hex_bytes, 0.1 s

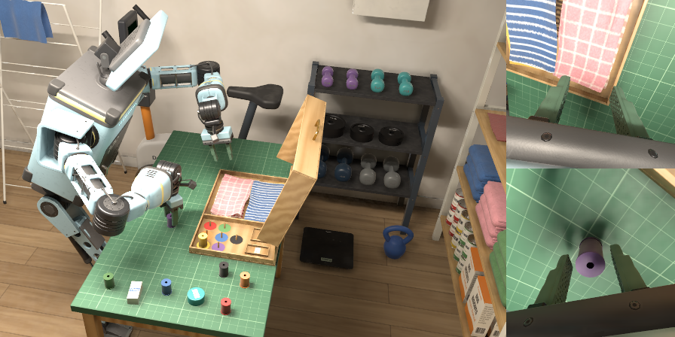R -244 1244 1447, 0 100 2, 58 2 -82, 48. L -66 1125 1680, 25 97 -4, -95 25 16, 50. Base. Camera 1280, 3 57 82, 100 -4 0

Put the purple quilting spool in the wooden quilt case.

8008008008008008009708008008008008008008B7800800800
